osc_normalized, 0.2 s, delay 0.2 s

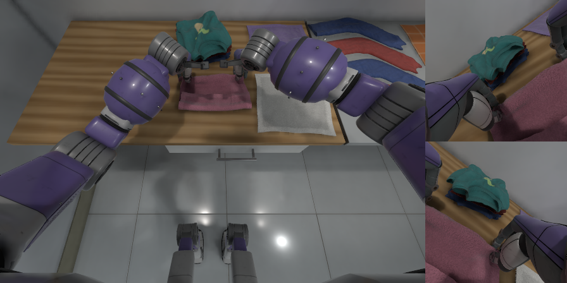R 616 -89 793, 3 0 -100, 100 4 3, 0, tips 17 45 122, 22 60 126, 3 55 124, -13 52 122. L 606 88 792, 3 0 -100, -100 -3 -3, 0, tips 16 -44 121, 20 -60 126, 4 -57 125, -13 -53 121. Base. Head 0 66. Camera 154 0 1263, 41 0 -91, 0 -100 0

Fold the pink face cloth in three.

[-0.024, -0.001, 0.032, -0.003, -0.081, 0.000, 1.00, 0.000, 0.000, 0.000, 0.000, 0.000, 0.000, 0.000, 0.000, 0.000, 0.000, 0.000, 0.000, -0.029, -0.001, 0.030, 0.001, -0.070, 0.007, 1.00, 0.000, 0.000, 0.000, 0.000, 0.000, 0.000, 0.000, 0.000, 0.000, 0.000, 0.000, 0.000, 0.000, 0.000, 0.000, 0.000, 0.000]
